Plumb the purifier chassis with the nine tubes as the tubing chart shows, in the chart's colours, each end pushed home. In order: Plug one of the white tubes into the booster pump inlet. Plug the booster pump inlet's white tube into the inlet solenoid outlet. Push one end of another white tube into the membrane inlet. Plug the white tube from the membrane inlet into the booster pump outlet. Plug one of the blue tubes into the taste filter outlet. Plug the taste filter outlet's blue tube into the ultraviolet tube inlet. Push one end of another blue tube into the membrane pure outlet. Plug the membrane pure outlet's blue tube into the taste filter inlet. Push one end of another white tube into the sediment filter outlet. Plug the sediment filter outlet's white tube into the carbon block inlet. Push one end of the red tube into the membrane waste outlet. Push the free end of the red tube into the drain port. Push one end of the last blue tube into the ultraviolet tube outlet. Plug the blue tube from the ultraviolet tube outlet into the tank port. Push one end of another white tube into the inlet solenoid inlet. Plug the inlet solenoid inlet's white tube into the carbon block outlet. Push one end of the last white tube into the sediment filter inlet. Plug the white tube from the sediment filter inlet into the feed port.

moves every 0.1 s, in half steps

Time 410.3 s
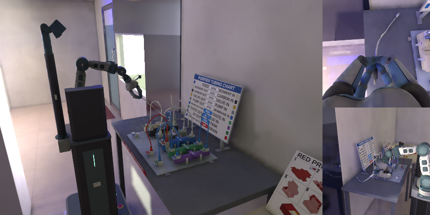C518 R452628716548586518468537413001t500492659i510500660m500512657r488500657e354556681

R480468475498502506500t500522486i468500478m500475484r526500483
R484480481499502504500t500521487m500476485r525500484
R490490487t500518490i473500483m500481489r520500488
R494498493t500513493i480500489m500488494r513500493
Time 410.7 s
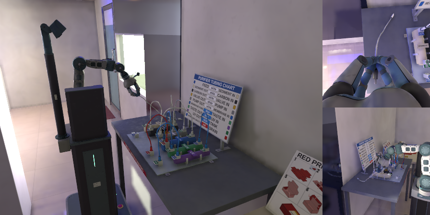C518 R448623712547587517466535413000t500493659i510500660m500512656r488500657e350555680

R499500497499500502500
hold
R502500501500500500500t500515492i478500487m500486492r515500492
Rt500517490i475500485m500483490r518500490
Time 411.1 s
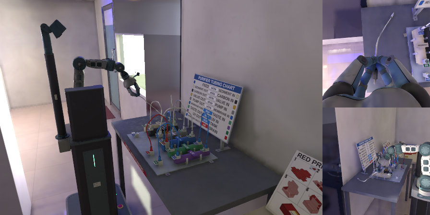C518 R448623712546587517466535413001t500492659i510500660m500512657r487500657e350555680

Rt500519489i473500482m500480488r521500487
Rt500520488i471500481m500479487r522500486
Rt500515491i477500486m500485491r516500491
Rt500513493i480500489m500488494r513500493
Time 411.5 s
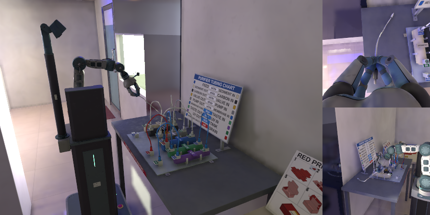C518 R448623712546587517466535413001t500492659i510500660m500512657r488500657e350555680

hold
hold
Rt500514492i479500488m500486493r515500492
Rt500517490i476500485m500483490r518500490
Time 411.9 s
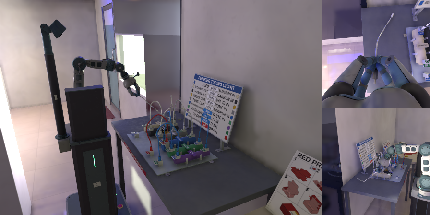C518 R448623712546587517466535413001t500492659i510500660m500512657r487500657e350555680

Rt500519489i472500482m500480488r521500487
Rt500520487i470500480m500477486r523500485
Rt500516491i476500486m500483491r517500490
Rt500513493i480500489m500488494r513500493
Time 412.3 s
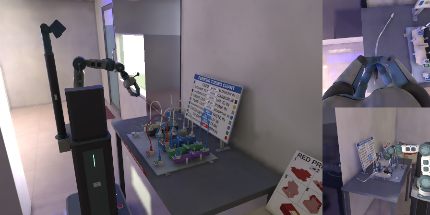C518 R448623712546587517466535413000t500493659i510500660m500512657r488500657e350555680

hold
Rm500487493
Rt500515491i477500486m500485491r516500491
Rt500518490i474500484m500482489r519500489
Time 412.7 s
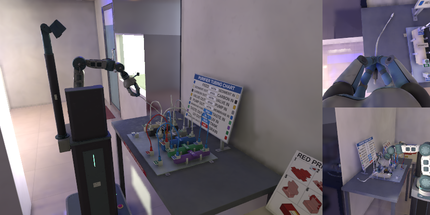C518 R448623712546587517466535413001t500492659i510500660m500512657r487500657e350555680

Rt500519488i471500481m500479487r522500486
Rt500515491i477500486m500485491r516500490
Rt500513492i480500488m500488493r513500492
Rt500513493r513500493
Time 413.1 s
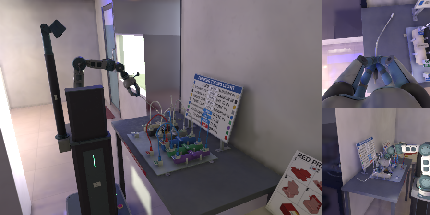C518 R448623712546587517466535413001t500492659i510500660m500512657r487500657e350555680

hold
hold
R494504498
R490510494
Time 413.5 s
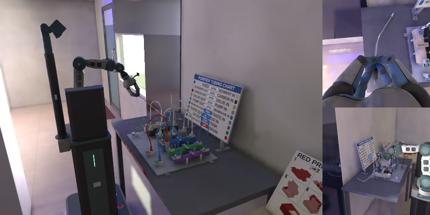C518 R448624712546587517466535413001t500492659i510500660m500512657r487500657e350555680

R481520488
R474530483500502500500
R469544481499504502500
R466556478499506504500
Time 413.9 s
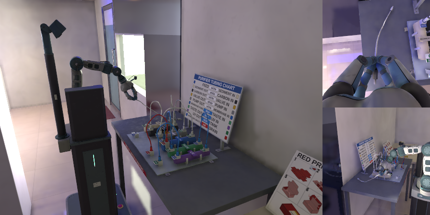C518 R442632708546587516464534413001t500492659i510500660m500512657r487500657e346555678

R466564478499508504500e489504485
R468566478499510502500
R470568479499510502500t500515492i478500487m500486492r515500492
R473570481499508504500t500514493i480500489m500487494r513500493
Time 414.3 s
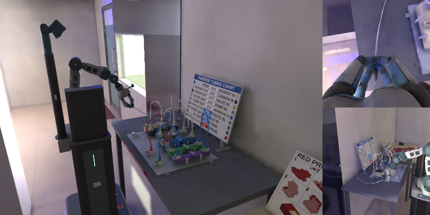C518 R435647703545588512458533416001t500492659i510500660m500512657r487500657e345555676

R475572481499506502500
R475572481499504502500
R478572485t500514492i478500487m500486492r515500492
R482570486i479500488m500487492r514500492
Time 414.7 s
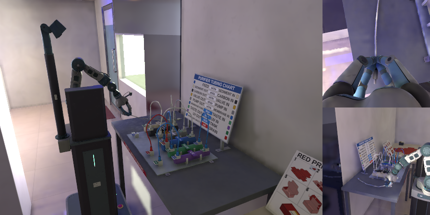C518 R430662700544589511455532417001t500493659i510500660m500512657r487500657e349556676

R484564487m500487493
R487556490
R493544495
R497534497
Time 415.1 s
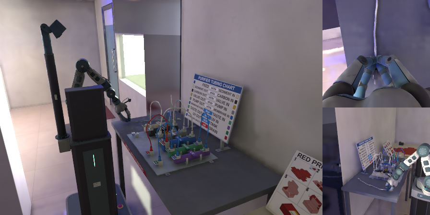C518 R428674698544589511455532417001t500493659i510500660m500513657r487500657e356559678

R497524497
R498514499
R500506500
hold
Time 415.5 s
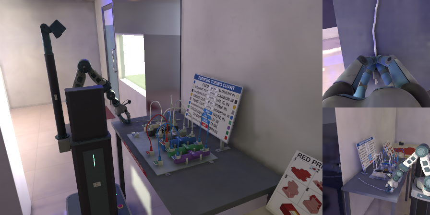C518 R428676698544589511455532417001t500493659i510500660m500513657r487500657e358560679

hold
Ri478500487m500486492r515500492
Rt500508494i485500490m500491494r510500494
Rt500496497i499500495m500500498r500500498
Rt500485500i509500497m500507500r493500500
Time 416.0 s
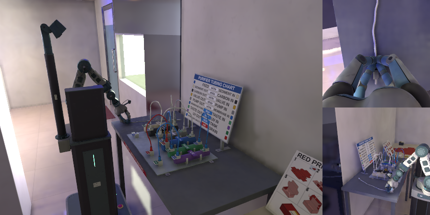C518 R428676698544589511455532417005t500490658i512500658m500514656r486500657e358560679

Rt500488499i509500498m500508501r492500501
Ri508500500m500508501r492500501
Rr493500501
Rm500506502r493500502
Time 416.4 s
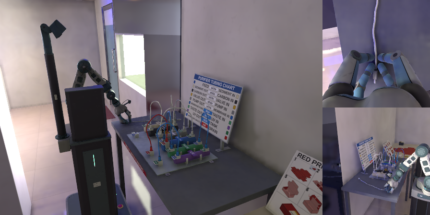C518 R428676698544589511455532417021t500479657i520500658m500519656r481500656e358560679

Rm500506502
hold
R500500500m500506503
R500498500r494500503
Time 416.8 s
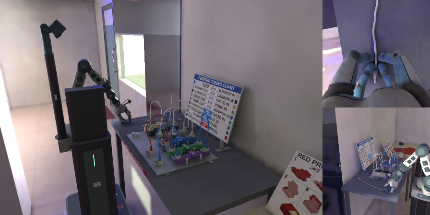C518 R428676698544589511455532417023t500479657i520500658m500521657r479500657e358560679

R500494500
R501484503
R507468505m500501501r499500501
R515450506m500497499r503500499
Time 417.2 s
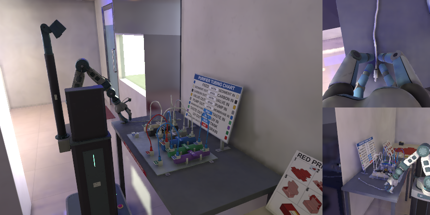C518 R429671698544589511455532417026t500479657i520500658m500525659r475500659e355558678

R520436508r504500499
R525430512m500496499
R525436512m500498499r502500499
R517460507
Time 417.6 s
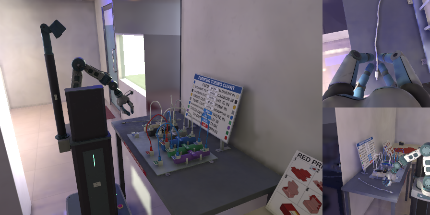C518 R434657700544589511455532417023t500479657i520500658m500521658r479500658e349556677

hold
hold
hold
R504500501495492502500
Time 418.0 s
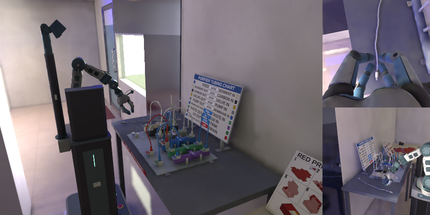C518 R434656701544589511456532416022t500479657i520500658m500521657r479500658e349556677

R508498501489480506500
R515496500482462512500
R520494499475444518500
R520496499473432524500
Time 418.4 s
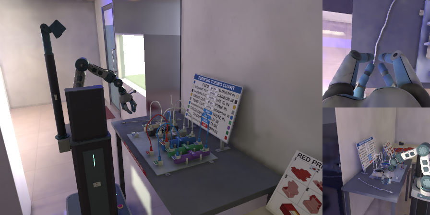C518 R437655700531595509484515402022t500479657i520500658m500521657r479500658e355557679

R520496499476424527500
R520498499480420529500
R520500499484420528500e574522515
R518502499491418529500e575528511
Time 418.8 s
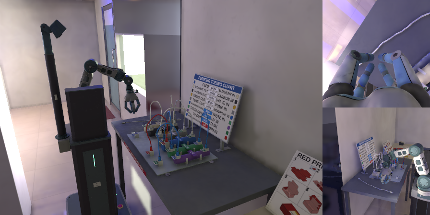C518 R440655700506600506540503408022t500479657i520500658m500521657r479500658e370560683

R516504498495418528500
R516508498499418530500
R513512501505418530500
R509514499511420532500
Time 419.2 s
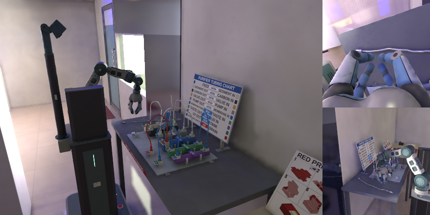C518 R442657700481598503584518448022t500479657i520500658m500521657r479500658e387566686

R505514498515422532500
R504516500520422532500
R501516498523424533500
R501516498529426535500
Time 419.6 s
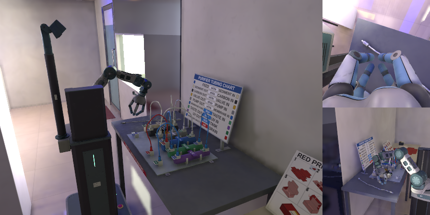C518 R442660700457590499590543506022t500479657i520500658m500521657r479500658e404574687

R499518497533428535500
R499520497538432535500
R494520500540438535500
R494518498537450532500
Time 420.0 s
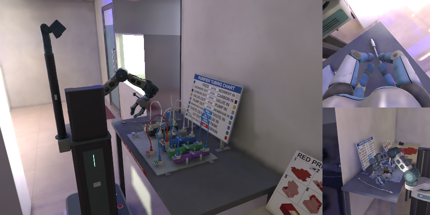C518 R441663699437577494561554558022t500479657i520500658m500521657r479500658e425578685

R494518498533462526500
R490514498523478518500
R489512500513488510500
R493508501
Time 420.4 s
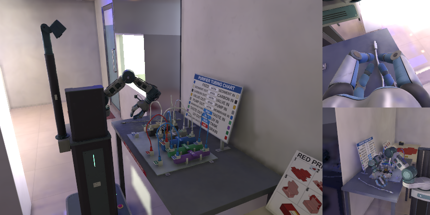C518 R440666699430571494544550575022t500479657i520500658m500521657r479500658e437581681

hold
hold
hold
R494502500
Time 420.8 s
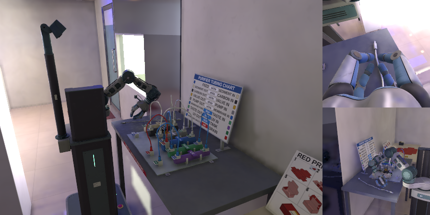C518 R440666699430571494544550574022t500479657i520500658m500521657r479500658e437581681

R486504498
R473506498500502500500
R460508497500504500500
R453512494500506500500
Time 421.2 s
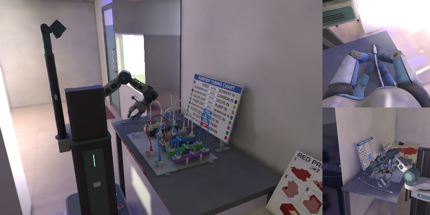C518 R433668699429571496546550574022t500479657i520500658m500521657r479500658e430583683

R451516493500506500500
R457520494
R464522494
R475524497
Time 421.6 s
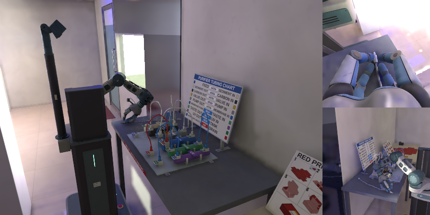C518 R424672697429571498547550573022t500479657i520500658m500521657r479500658e419587683

R487524499
R496518500
R498512499
hold
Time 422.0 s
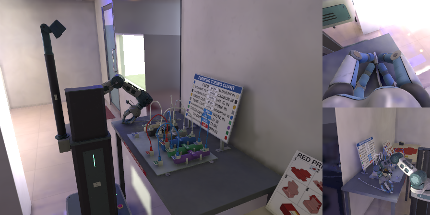C518 R423675697429571498547550573021t500479657i520500658m500519657r481500657e417590683

hold
hold
R499504502t500504500i495500500m500497501r503500501
hold
R499506502t500504500i494500500m500497501r503500501
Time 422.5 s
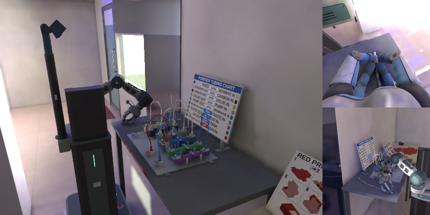C518 R423676697429571498547550573015t500482657i518500658m500516657r484500657e417591683

R499506502t500505501i494500500m500496501r504500501
R499506502t500505500i494500499m500496500r504500500
Rt500505500i494500500m500496501r504500501
R497506501t500506500i495500500m500501500r499500500
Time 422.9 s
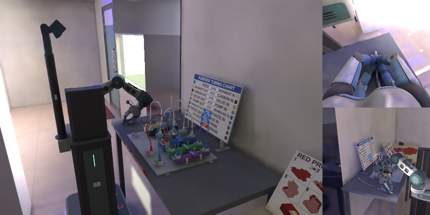C518 R424676697429571497547550573007t500487658i512500658m500514658r486500658e417591683

Rt500506500i495500500
Rt500506499i493500499
Rt500508499i492500499
Rt500504498i491500498
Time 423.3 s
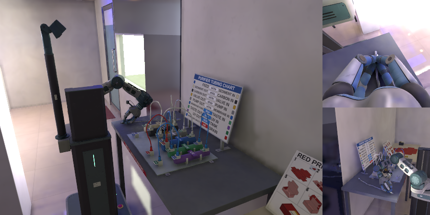C518 R423676697429571497547550573005t500490660i510500660m500514657r486500657e417591683

Rt500508496i489500494m500494498r506500498
Rt500510494i486500492m500491496r509500496
hold
Re497490507
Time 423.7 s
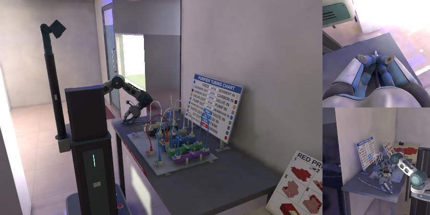C518 R423676697429571497547550573004t500490659i510500660m500513657r487500657e417591683

Rr508500497e496480511
Re497476514
Re497472514
Re499466519
Re501460520
Re523424529
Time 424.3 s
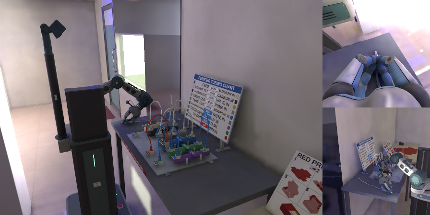C518 R423676697429571497547550573004t500490659i510500660m500513657r487500657e417591684

R499502502e529414529
R499488491e517434511
R499466493499500493500
R498434499499498476500
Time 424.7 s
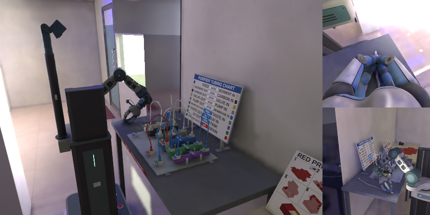C518 R423673697430572498548549572004t500490659i509500660m500514657r487500657e419577687

R505412498497494458500
R515400491492488449500
R531400482485486446500
R551414475476486443500
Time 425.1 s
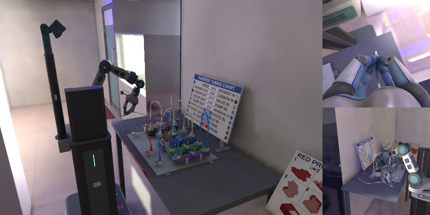C518 R428654695459591491558534574004t500490659i509500660m500514657r487500657e391561688

R563432467472488441500
R570448459471494439500
R577458453472500435500
R578464450479506433500
